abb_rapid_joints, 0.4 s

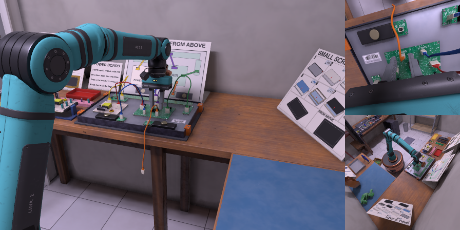R joints -1 18 85 -1 84 -7, 808 12 878, -14 -2 -99, -14 99 0, 28. Base. Camera -105 -508 1347, 81 40 -44, 44 -90 -1
MoveAbsJ [-1.2,18.4,85.3,-1.1,84.1,-6.8], vmax, fine, tool0;
g_MoveTo 27.9;
Set_base [0.0,0.0,0.0];

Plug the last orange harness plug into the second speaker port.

MoveAbsJ [0.7,2.0,103.4,2.0,62.6,-9.7], vmax, fine, tool0;
Set_base [0.0,-0.1,0.0];
